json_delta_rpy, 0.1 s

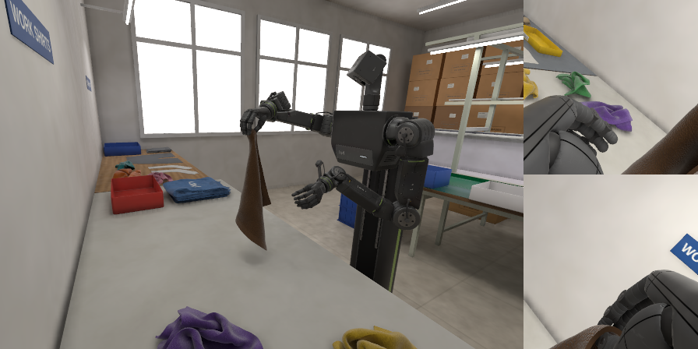R 597 -25 442, 47 18 -86, 81 30 50, 0, tips 14 37 101, 17 50 105, 4 49 104, -11 45 102, -23 47 92. L 442 38 218, 83 -42 -36, -46 -89 0, 41, tips 12 -13 104, 17 -67 105, 3 -67 105, -11 -67 102, -23 -69 92. Base. Camera 981 732 514, -48 -84 -24, -87 49 3

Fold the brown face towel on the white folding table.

{"left": {"position": {"x": 7.3, "y": -6.4, "z": 0.4}, "rotation": {"roll": -0.1, "pitch": -0.2, "yaw": -0.6}, "grip": 0.45, "thumb": {"thumb_x": 0.1, "thumb_y": -0.9, "thumb_z": -0.5}, "little": {"little_x": 0.0, "little_y": 0.9, "little_z": 0.0}}}
